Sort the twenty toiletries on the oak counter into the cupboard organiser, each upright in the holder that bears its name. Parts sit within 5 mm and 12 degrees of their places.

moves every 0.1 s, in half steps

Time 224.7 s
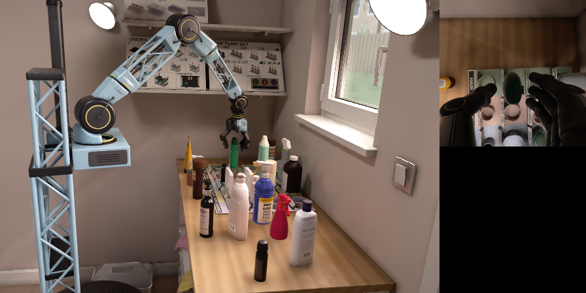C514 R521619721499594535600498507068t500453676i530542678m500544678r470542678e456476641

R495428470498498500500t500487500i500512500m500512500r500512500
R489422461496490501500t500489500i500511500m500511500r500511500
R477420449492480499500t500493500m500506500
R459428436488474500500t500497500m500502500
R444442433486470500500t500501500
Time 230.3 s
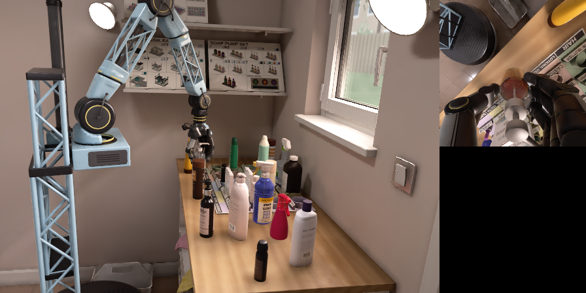C514 R477622664500600500561500579055t500463675i530530677m500541678r470528677e431454626

R567426456500508500500
R571432455500508500500
R575438451500508500500
R579444450500508500500
R582452447500508500500
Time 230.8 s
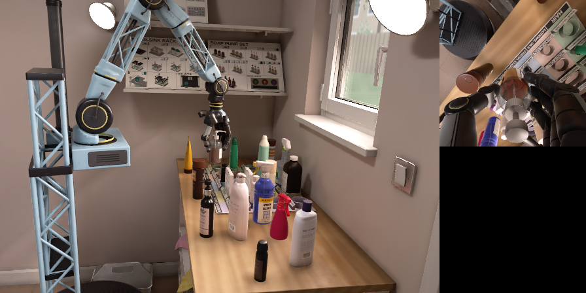C514 R497604652500600501567500574055t500463675i530530677m500541678r470528677e428450614

R584460447500508498500
R586468447502508498500
R590474446502510498500
R592482444500510500500
R592488446500508500500
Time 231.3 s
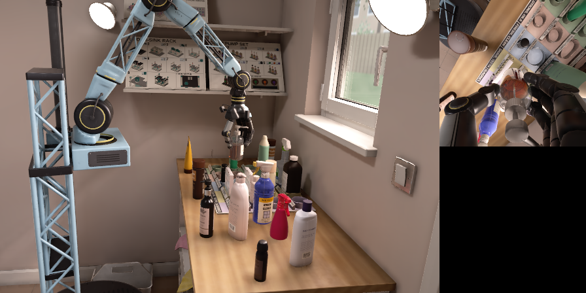C514 R521596637500600502573499569055t500463675i530530677m500541678r470528677e436453608

R592496446500508498500
R592504444500508498500
R590512444500506498500
R590522444500506498500
R584534445
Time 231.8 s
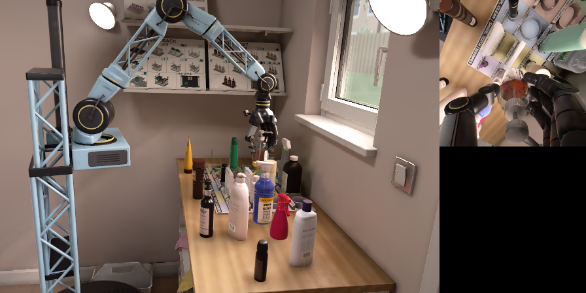C514 R546598622500600502577499564055t500463675i530530677m500541678r470528677e452462604

R578548448502504498500
R567566456
R553580465
R537590477
R522590486
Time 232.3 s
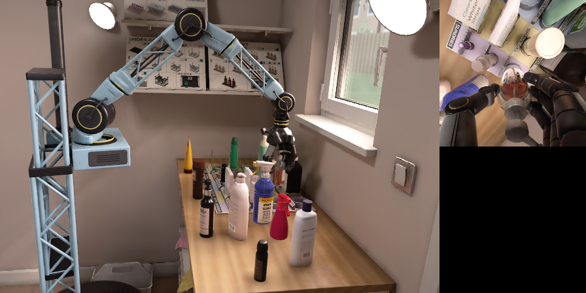C514 R562617611500600502578499562055t500463675i530530677m500541678r470528677e470478600

R509570494
R502544500
R498520502
hold
R498500500500500498500
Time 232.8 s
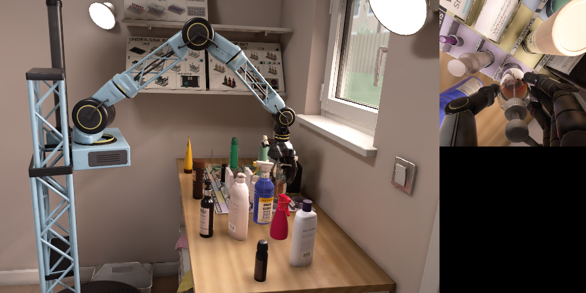C514 R564629611501600502578498562055t500463675i530530677m500541678r470528677e475484600

R498498500
hold
hold
R498506500498500500500
R496516499
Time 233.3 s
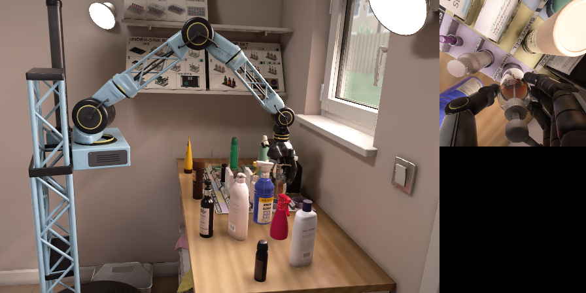C514 R563629610501600502578498562055t500463675i530530677m500541678r470528677e475484600

R496522499498500502500
R498520498
R500524500
R500528500
R500524500
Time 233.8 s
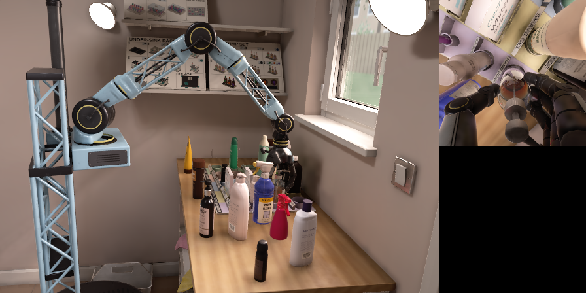C514 R563637610500600501578499562055t500463675i530530677m500541678r470528677e478488601

R500516500
R498510500
R498508500
hold
R500500500
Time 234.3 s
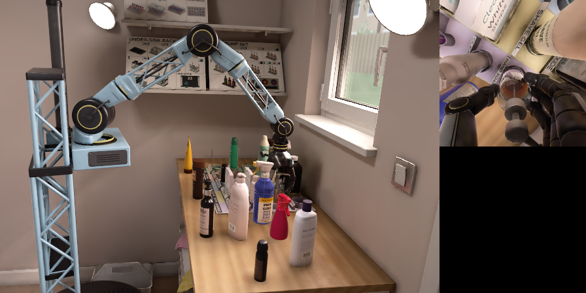C514 R563639610500600501578499562055t500463675i530530677m500541678r470528677e479490601

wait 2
R500502500t500511497i500496499m500490498r500497499
R500500500t500499500i500499500m500499500r500499500
Ri500501500m500501500r500501500
hold
Rt500500499i500502500m500501500r500502500
Rt500499500m500501500r500502500
Rt500495500i500506500m500505500r500506500
Rt500491501i500515501m500509500r500516501
Rt500488501i500518501m500510500r500520501
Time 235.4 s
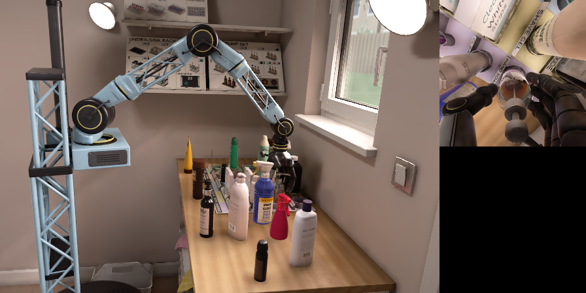C514 R563639610500600501578499562067t500457676i530537677m500547678r470536677e479490601

Rt500488500i500516501m500511500r500517501
Rt500488500i500512500m500511500r500513500
Ri500508500r500508500
Rm500504500
Rm500500499
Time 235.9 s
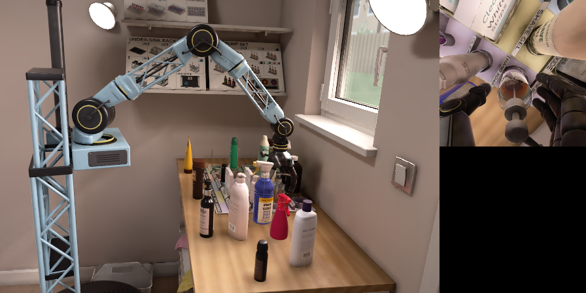C514 R563639610500600501578499562095t500442676i530556678m500561678r470556678e479490601

Rm500498500
Rm500497500
R500498500m500497500
hold
R500486500m500498500
R500466500
R500446502
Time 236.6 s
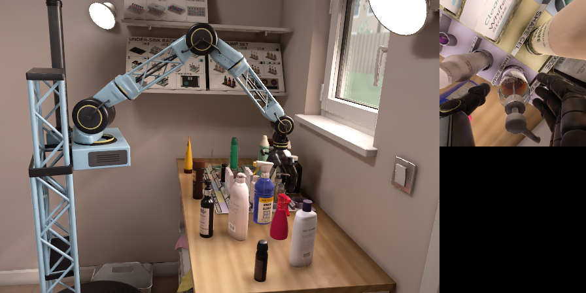C514 R563636610500600501578499562092t500442676i530556678m500557678r470556678e478488601

R502434502
R511434496
R526436485
R538434475500502500500
R551428469498504498500
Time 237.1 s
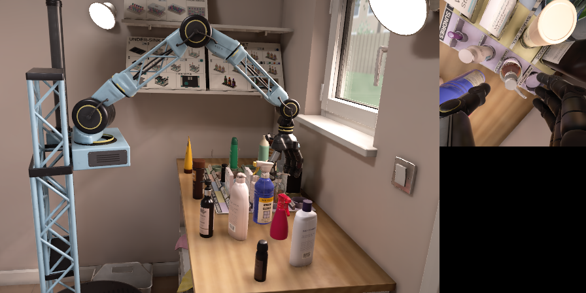C514 R568619608501600501578499562092t500442676i530556678m500557678r470556678e473482599

R552422459496508499500
R543424446493514497500
R527432430491520493500
R504440418489524494500
R485450411487524494500
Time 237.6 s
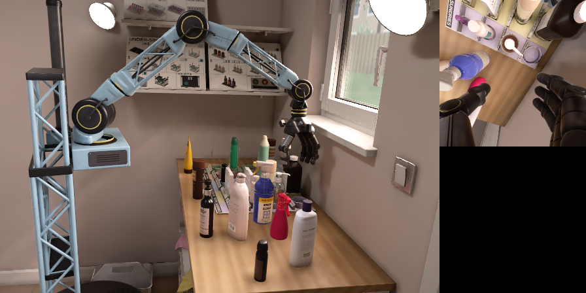C514 R577599592504600494587499550092t500442676i530556678m500557678r470556678e470479597

R470462408487524494500
R460474407487524496500
R455484406487522498500
R452502409489518498500
R450520411494512499500
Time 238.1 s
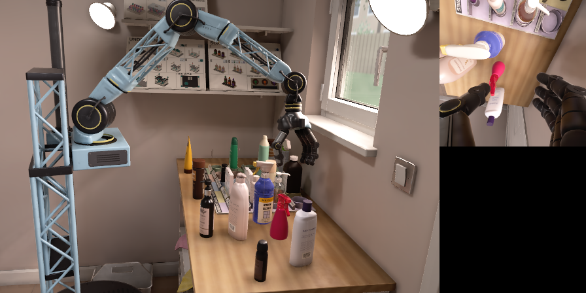C514 R567594566506598482595500531092t500442676i530556678m500557678r470556678e462470595

R450536419496506501500
R453554429
R464558445
R478548465
R489532482
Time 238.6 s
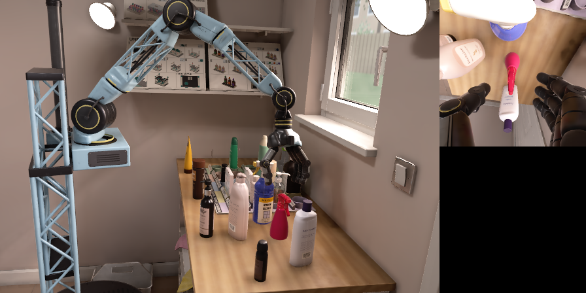C514 R556606549505598481596501528092t500442676i530556678m500557678r470556678e462471588

R497514494
R500504498
R500500500
hold
hold
R501528494500502500500t500503500i500497500m500497500r500496500
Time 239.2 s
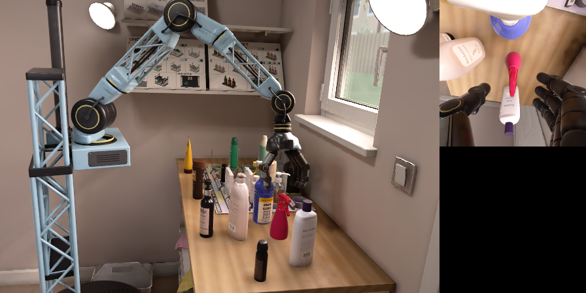C514 R556608548505598481596501528092t500442676i530556678m500557678r470556678e463471588

R502554487t500506500i500493500m500493500r500493500
R504560487t500509500i500490500m500490500r500490500
R503544491t500511500i500489500m500489500r500489500
R499524496500500498500t500511500i500488500m500488500r500488500
Rt500511500i500488500m500488500r500488500
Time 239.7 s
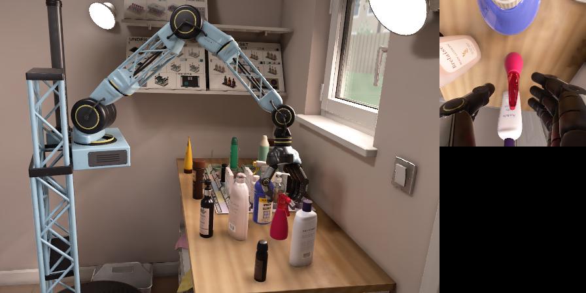C514 R556620546505598480596501527069t500452676i530544678m500544678r470544678e469477586

Rt500512500i500488500m500488500r500488500
Rt500512500i500488500m500488500r500488500
Rt500512500i500494500m500489500r500490500
Rt500506500i500495500m500495500r500495500
Rt500506500i500496500m500496500r500497500
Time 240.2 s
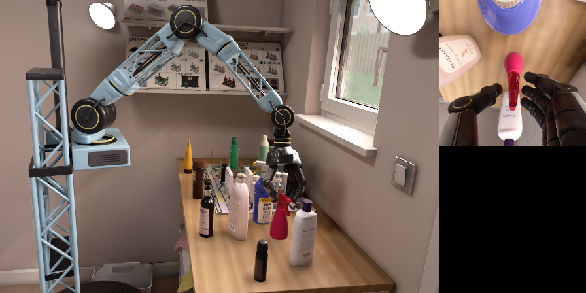C514 R556620546505598480596500527037t500468676i530530678m500528678r470528678e469477586

Rt500503499
Rt500502500i500499500
Rt500504500i500496500m500496500r500496500
Rt500505500i500495500m500495500r500495500
Rt500505500i500495500m500495500r500495500
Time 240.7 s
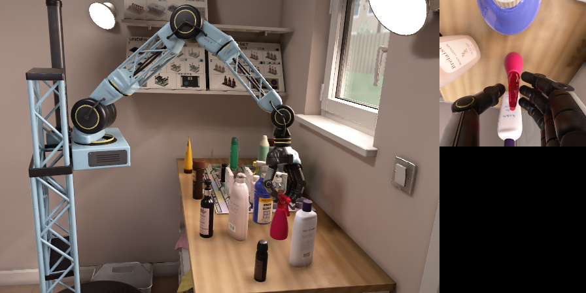C514 R556620546505598480596500527027t500473676i530524678m500523678r470524678e469477586

Rt500505500i500494500m500495500r500495500
Rt500505500i500494500m500495500r500495500
Rt500505500i500494500m500495500r500495500
Rt500505500i500494500m500494500r500495500
Rt500501500i500494500m500499500r500495500
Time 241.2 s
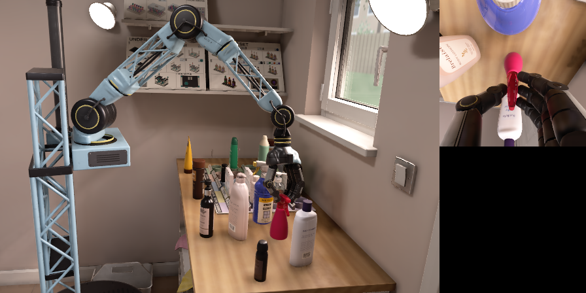C514 R556620546505598480596500527017t500478676i530517679m500518679r470517678e469477586

R500500500i500499500r500495500
Rt500504499i500498499m500497499r500499500
Rt500510496i500496498m500494498r500498498
Rt500515494i500493497m500492497r500496497
Ri500493497m500492497r500494497
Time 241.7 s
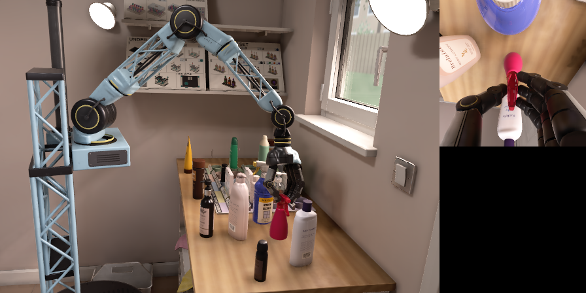C514 R556620546505598480596500527015t500479676i530516678m500517678r470516678e469477586

R500494500
R500472500500496500500
R505446503500492500500
R517424517500484500500
R532418533500474500500
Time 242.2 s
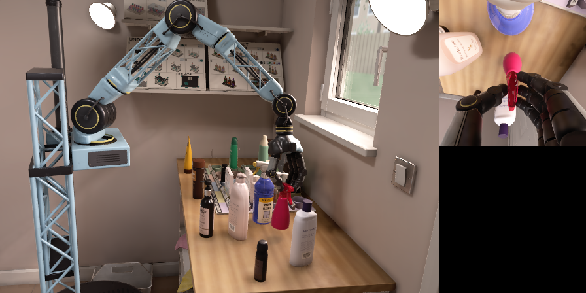C514 R559608548507598481593500536015t500479676i530516678m500517678r470516678e464473586

R543430547500466500500
R546448557500464500500
R547466563502464498500
R544480568502464498500
R540488568500464500500
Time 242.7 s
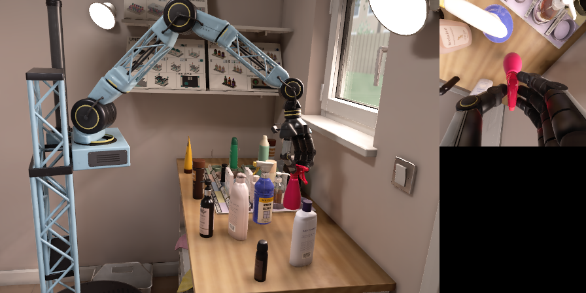C514 R571598565514598485576499565015t500479676i530516678m500517678r470516678e462471587

R538494569500464500500
R536498569502466498500
R534502567502466498500
R534504569502464500500
R533506573502464500500
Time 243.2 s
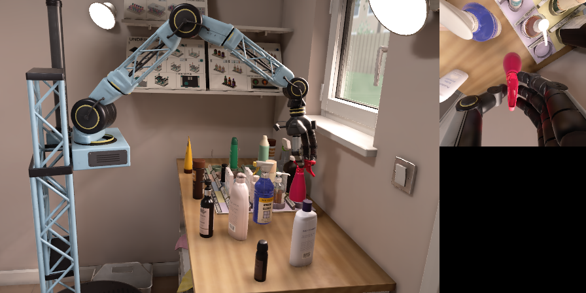C514 R581598583518598491550499586015t500479676i530516678m500517678r470516678e466474589

R533506573502464498500
R532508578502464498500
R532512582502464500500
R529518584502466500500
R524522581502472500500
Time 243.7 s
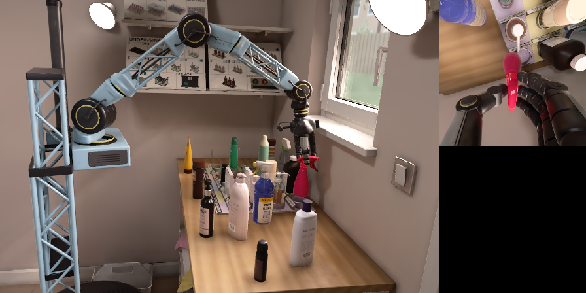C514 R589602605520598498520498598015t500479676i530516678m500517678r470516678e472481591

R518526572502478498500
R510528549500486498500
R504524522
R501514506
R500506500502500500500
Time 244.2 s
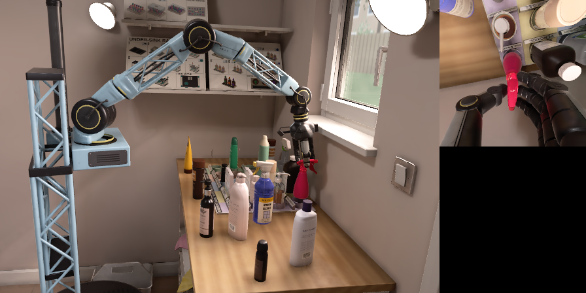C514 R592608614520598500511498599015t500479676i530516678m500517678r470516678e477486595

hold
hold
hold
hold
R498506502498500500500
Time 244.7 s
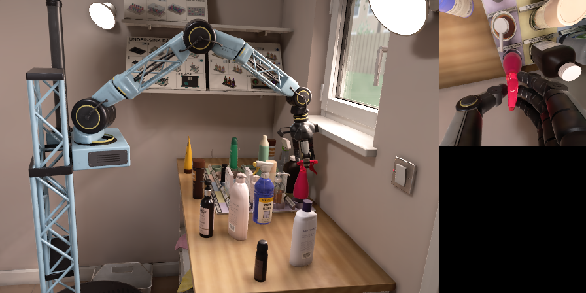C514 R592608614520598500511497599015t500479676i530516678m500517678r470516678e477486594

R499512504
R499518504
R498522500
R498526500
R500526502
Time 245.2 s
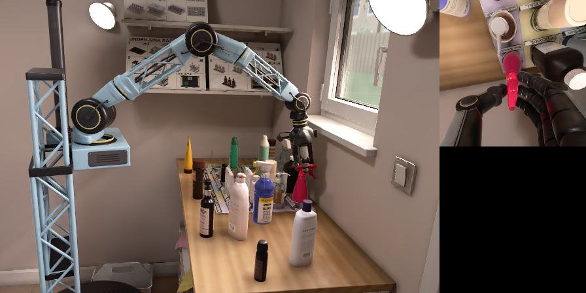C514 R591614615520598500511498599015t500479676i530516678m500517678r470516678e479488595

R500524502
R498518500
R498512500
R500506500
R500502500
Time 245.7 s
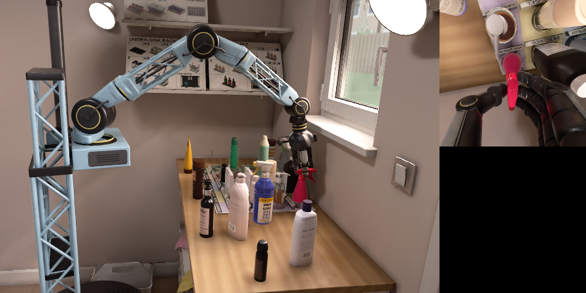C514 R591618615520598500511498599015t500479676i530516678m500517678r470516678e480491595

hold
hold
Rt500506498i500496499m500496499r500497499
Rt500501500i500499500m500499500r500499500
Rt500499500i500501500m500501500r500501500
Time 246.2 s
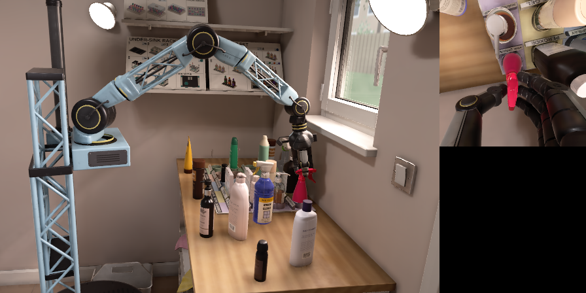C514 R591618615520598500511498599016t500478676i530516679m500518679r470516678e480490595

R500500500
Rt500499500i500501500m500501500r500501500
Ri500501500m500501500r500502500
Rt500495500i500506500m500506500r500505500
Rt500490500i500511500m500509500r500509500
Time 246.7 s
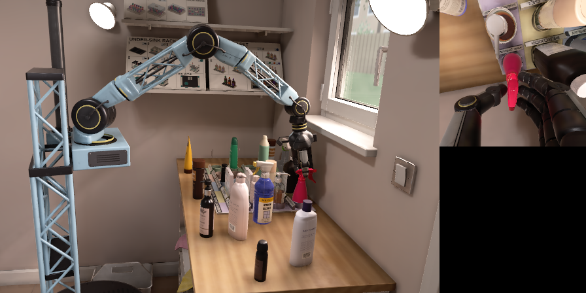C514 R591618615520598500511498599023t500475676i530520679m500522679r470520678e480491595

Rt500488499i500513499m500511499r500512500
R498494500t500488500i500513500m500511500r500513500
R494474499t500488500i500512500m500511500r500513500
R487452494i500509500m500509500r500510500
R477436473t500495500
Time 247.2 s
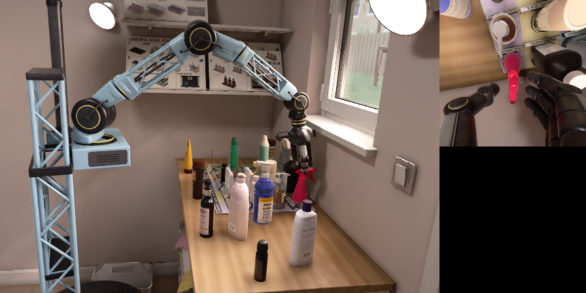C514 R589611614520598500511498599054t500460676i530537678m500537678r470538678e478487595

R471432450
R469446424
R468466408
R467482400499500504500
R466490398
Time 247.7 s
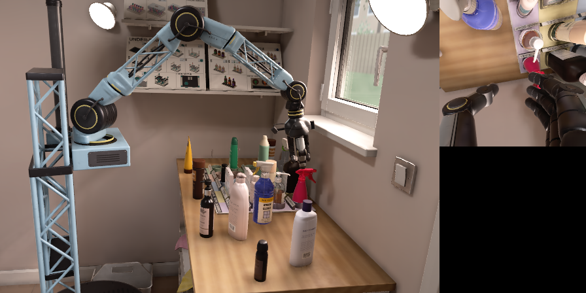C514 R581601592519598499511499599057t500459676i530539678m500539678r470539678e467476584

R466494398501500506500
R462496397501500508500
R460500397499500508500
R459502402499500508500
R459502402499502508500
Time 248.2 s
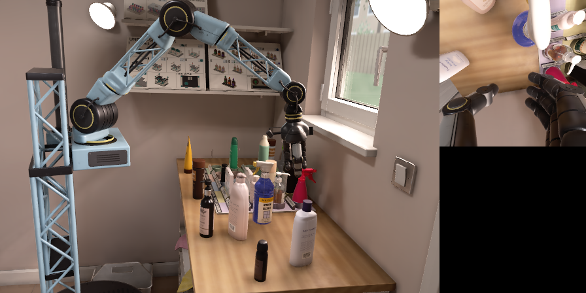C514 R570600564514599500511499599057t500459676i530539678m500539678r470539678e461473570

R458502400499502508500
R457502402500500510500
R455504402502500510500
R455506402501500508500
R455506402499500508500
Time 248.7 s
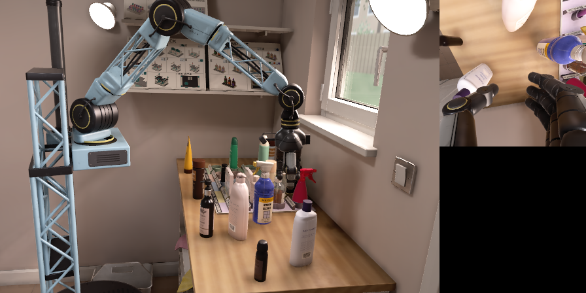C514 R558601538506600501511499599057t500459676i530539678m500539678r470539678e456473558

R455506404499500508500
R455508404499500508500
R455512402499500508500
R455514402
R453518405501500504500
